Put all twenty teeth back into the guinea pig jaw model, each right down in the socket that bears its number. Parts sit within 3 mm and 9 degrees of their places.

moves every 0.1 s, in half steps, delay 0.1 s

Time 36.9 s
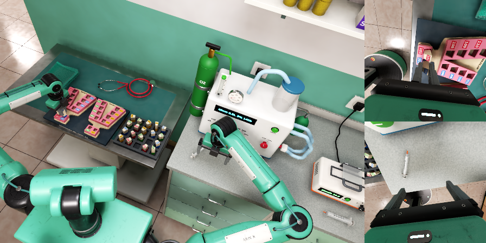C555 R560753386500600499593500464110e612713311 L380794462500600500540500592015e321727391

L502512498
L504510498
hold
hold
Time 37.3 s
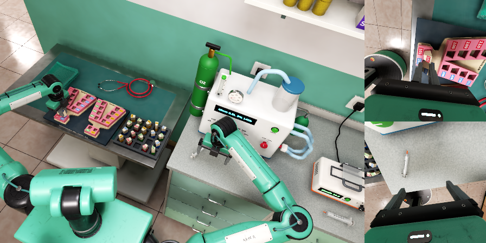C555 R560753386500600499593500464110e612713311 L380795462500600500540500592015e322727391

L502506498500500498511
hold
L502502498
L502492496
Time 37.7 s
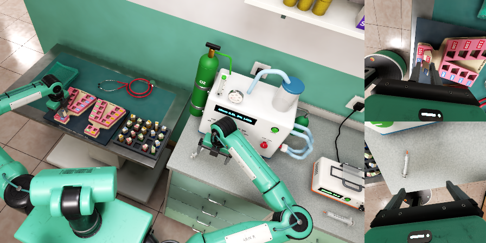C555 R560753386500600499593500464110e612713311 L380796462501600500540500592026e322727391

L500482496
L502474496
L506456499500502500500
L514444499500504500500
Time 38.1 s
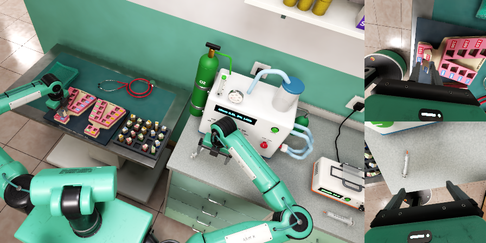C555 R560753386500600499593500464110e612713310 L381792462501600500540500592026e321726390

L537454496500510500500e518480520
L561476492500516500500e530482535
L591490492500522500500
L614496490500528500500
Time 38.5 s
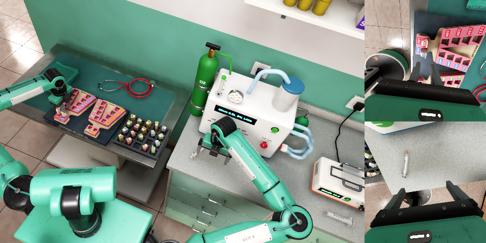C555 R560753386500600499593500464110e612713311 L391785461501600500548499588026e327723397

L624498489500532500500
L632498488500534500500e579490569
L632500488500534500500e587488568
L632498488500534500500e596488565
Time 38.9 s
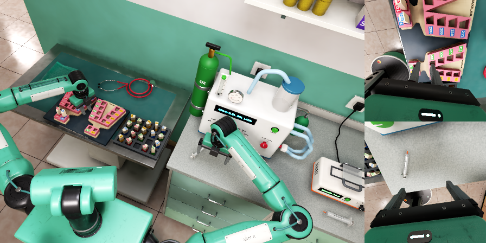C555 R560753386500600499593500464110e612713311 L419785459500600500568500573026e343721411

L632498488500534500500e598494559
L630498490500532500500e605496553
L632498490500534498500e610498548
L630498488502534498500e612498540
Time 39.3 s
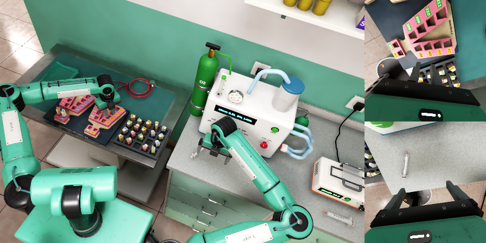C555 R560753386500600499593500464110e612713310 L444785457500600499583501556026e360719420

L632498488502534498500
L632500488500532500500
L628502490500532500500
L622504491502532498500e618504509
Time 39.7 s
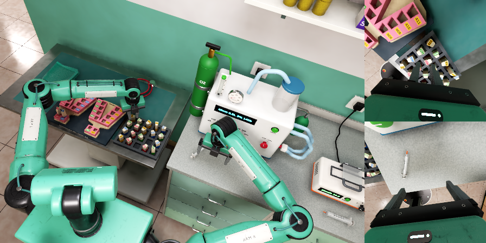C555 R560753386500600499593500464110e612713310 L474785455499600499594501533026e386720428

L604512491502526498500
L579520492500520498500
L549524495500514498500
L522522498502508498500
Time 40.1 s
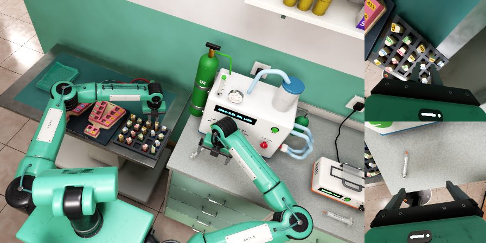C555 R561753386500600499593500464110e612713310 L498789453499600499599501512026e410723429

L508516499
L500508498500500500500
L498502500
hold
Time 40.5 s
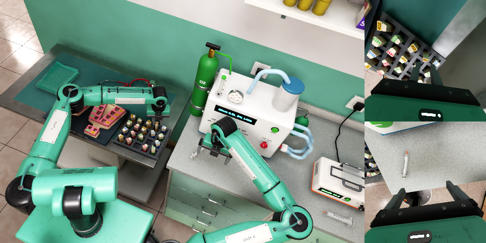C555 R561753386500600499593500464110e612713310 L501792453500600500600500509026e412725429

hold
L496498498
hold
hold
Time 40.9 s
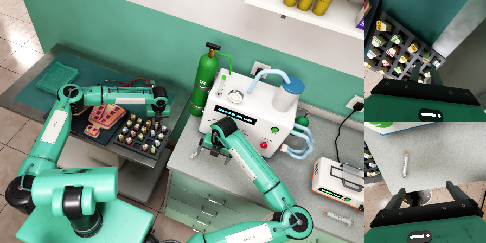C555 R561753386500600499593500464110e612714310 L501792453500600500600500510026e412725429

L498498500
hold
L498498502
L498500504
L495502510500502498500
L495504513
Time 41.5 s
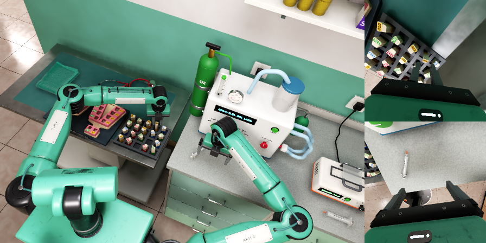C555 R561753386500600499593500464110e612714310 L501792454500600500600500510026e412725429

L495504512
L497504506500502500500
L498510502
L498520500
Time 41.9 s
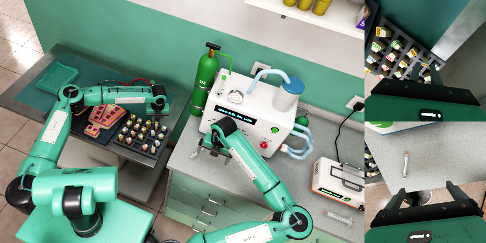C555 R561753386500600499593500464110e612714310 L500793457500600500600500508026e412726429

L498526500
L498526500
L498520498e504506498
L498512498
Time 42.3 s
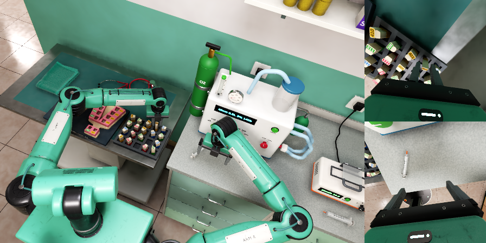C555 R561753386500600499593500464110e612713310 L500799457500600500600500508026e412729429

L498504498
L496502498
hold
L498498500
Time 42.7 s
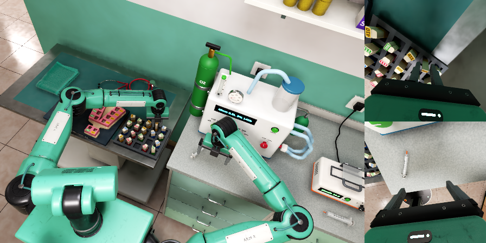C555 R561753386500600499593500464110e612713310 L500801457500600500600500508026e413729429

hold
L498498498500500500487
hold
hold
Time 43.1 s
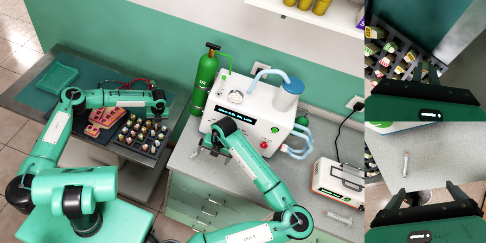C555 R561753386500600499593500464110e612713310 L500801457500600500600500508017e413729429

hold
L498492500500500500496
L498484500
L496466500
L492442497
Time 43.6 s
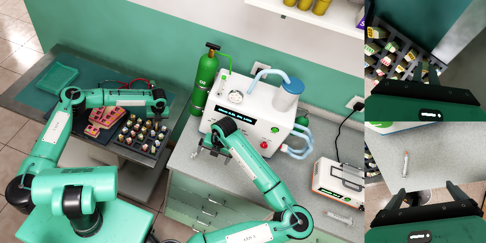C555 R561753386500600499593500464110e612713310 L500798457500600500600500508017e413728429

L476432495500502500500
L456444493500504500500
L431464489500508500500e432476501
L405484484500510500500e408482498
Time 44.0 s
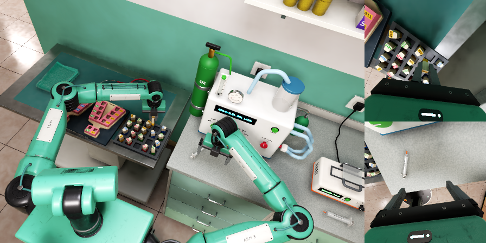C555 R561753386500600499593500464110e612713310 L491786455500600500600500505017e402721429

L386494480498512500500
L378498479498514500500
L374500478500514500500
L372498478500514500500e385498470
